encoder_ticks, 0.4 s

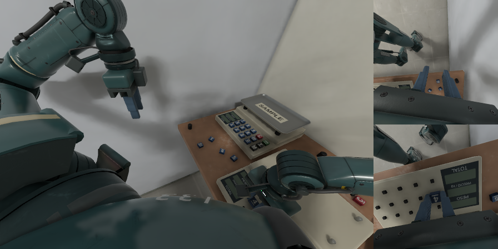R joints 105 24 -120 127 -93 63 -44, 303 -69 64, 0 1 -100, 58 82 1, 22. L joints 104 85 -68 134 118 -113 3, 259 320 279, -1 -1 -100, 80 60 -2, 32. Torso joints 386. Base. Camera 98 45 498, 60 39 -70, 55 -84 0
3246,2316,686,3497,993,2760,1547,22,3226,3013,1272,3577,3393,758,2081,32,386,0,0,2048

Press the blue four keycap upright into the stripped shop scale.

3226,2310,672,3487,968,2750,1553,10,3225,3011,1271,3575,3391,759,2081,32,386,0,0,2048
